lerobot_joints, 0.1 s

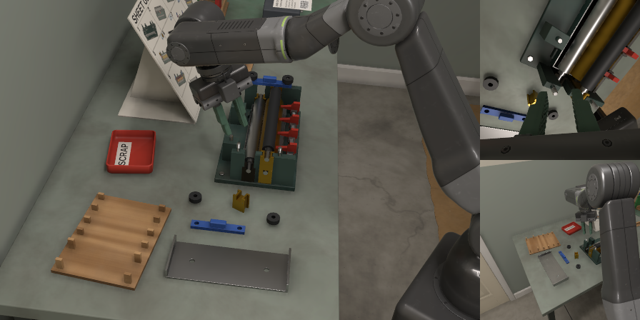R joints -14 46 61 -5 91 39, 603 49 144, -28 -15 -95, -38 -89 26, 28. Torso joints 438. Base. Camera 2 912 901, 44 -64 -63, -80 -59 5
{"j1.pos": -13.9, "j2.pos": 45.9, "j3.pos": 60.8, "j4.pos": -4.7, "j5.pos": 91.4, "j6.pos": 39.1, "grip.pos": 26, "t1.pos": 438.1, "forward.pos": 0.0, "left.pos": 0.0, "turn_left.pos": 0.0}

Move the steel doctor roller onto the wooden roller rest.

{"j1.pos": -8.8, "j2.pos": 52.1, "j3.pos": 52.3, "j4.pos": -8.3, "j5.pos": 98.1, "j6.pos": 48.4, "grip.pos": 26, "t1.pos": 438.1, "forward.pos": 0.1, "left.pos": 0.1, "turn_left.pos": 0.0}
